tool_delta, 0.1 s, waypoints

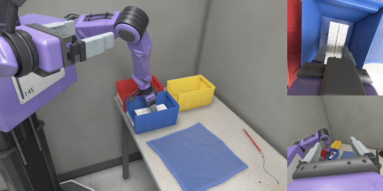R -102 156 423, 58 7 81, 82 0 -58, 94. L 70 717 915, 29 95 12, 37 0 -93, 54. Camera 801, 2 57 82, 100 -4 0

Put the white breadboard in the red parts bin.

R499500500 L513495461500500500490
